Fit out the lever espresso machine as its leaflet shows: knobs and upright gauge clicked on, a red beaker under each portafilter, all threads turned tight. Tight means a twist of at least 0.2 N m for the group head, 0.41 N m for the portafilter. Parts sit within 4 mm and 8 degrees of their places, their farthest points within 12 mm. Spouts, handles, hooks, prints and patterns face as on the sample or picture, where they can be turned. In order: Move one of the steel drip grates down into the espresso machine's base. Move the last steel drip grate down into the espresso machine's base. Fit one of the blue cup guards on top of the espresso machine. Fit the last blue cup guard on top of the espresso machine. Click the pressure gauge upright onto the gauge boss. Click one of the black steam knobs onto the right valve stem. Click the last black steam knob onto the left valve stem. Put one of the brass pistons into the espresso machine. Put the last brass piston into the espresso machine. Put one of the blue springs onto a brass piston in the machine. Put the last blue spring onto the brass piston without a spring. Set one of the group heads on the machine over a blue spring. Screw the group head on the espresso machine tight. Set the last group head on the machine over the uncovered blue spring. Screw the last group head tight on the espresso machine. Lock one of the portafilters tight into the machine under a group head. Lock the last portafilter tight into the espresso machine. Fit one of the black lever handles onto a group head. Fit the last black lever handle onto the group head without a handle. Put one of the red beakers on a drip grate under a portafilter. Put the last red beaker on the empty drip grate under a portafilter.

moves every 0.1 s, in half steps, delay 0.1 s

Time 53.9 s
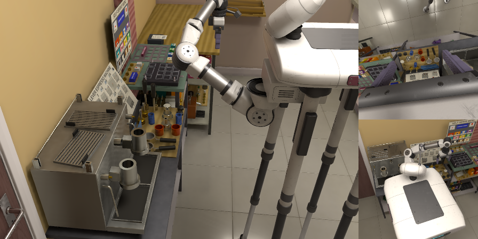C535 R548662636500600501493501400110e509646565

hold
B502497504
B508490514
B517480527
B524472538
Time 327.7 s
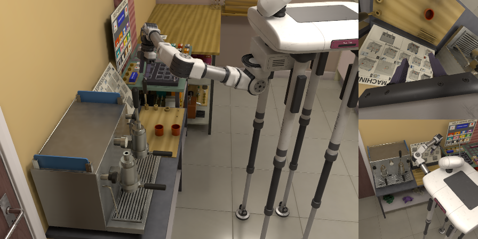C535 R457716662481597487554499416049e506665585

R494550600502508500500
R494552600502508500500
R494552600502510500500
R494552600502510500500
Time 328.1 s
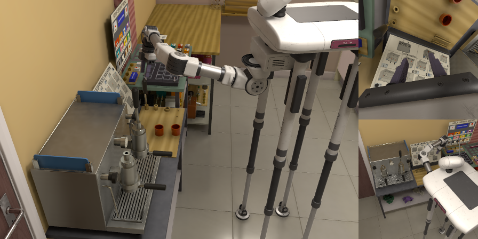C535 R456727683481598489549499413049e501672603

R494554600502510500500
R494554598502510500500
R494552588502508500500
R493546574500506500500
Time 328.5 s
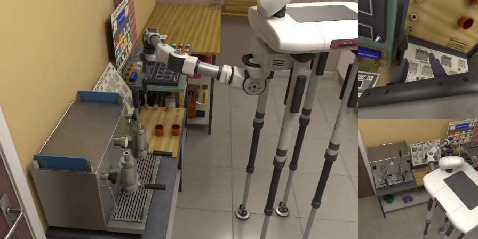C535 R455738704481598491543500410049e501680624

R493538550500506500500
R494532526502504500500
R495518508
hold
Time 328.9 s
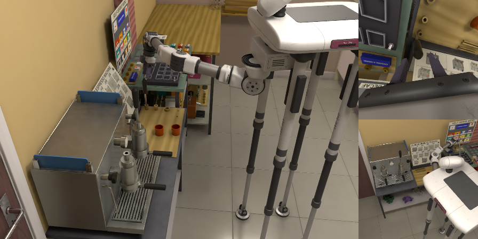C535 R454746713481598492540500408049e504686636

hold
hold
R494520496
R490540493
R488552493
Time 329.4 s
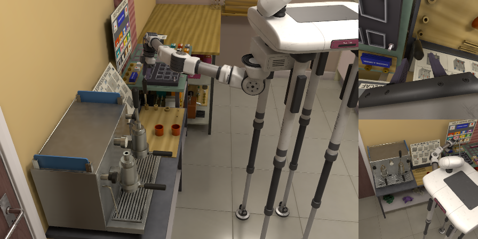C535 R454748713481598492540500408049e504687636

R488548495
R490546495
R492544495
R492540497
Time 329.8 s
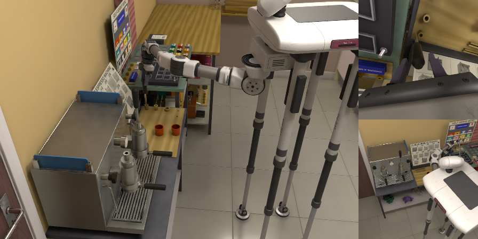C535 R451758712481598492540500408049e504692637

R492534497
R496520498
hold
hold
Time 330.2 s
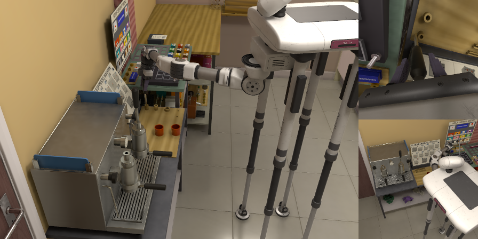C535 R450765712481598492540500408049e504696637

R500500500500500500460
R500500500500500500460
R500500500500500500460
hold
R500500500500500500466
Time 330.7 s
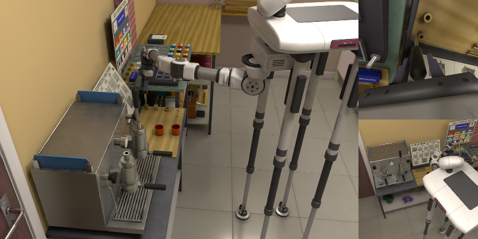C535 R450765711481598492540500408034e504696637

hold
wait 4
R500486500
R500470500
R500456500
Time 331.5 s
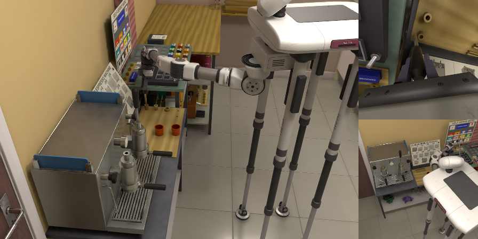C535 R450764711481598492540500408028e504696637

R502454502
R500460500
R500472500
R500486500
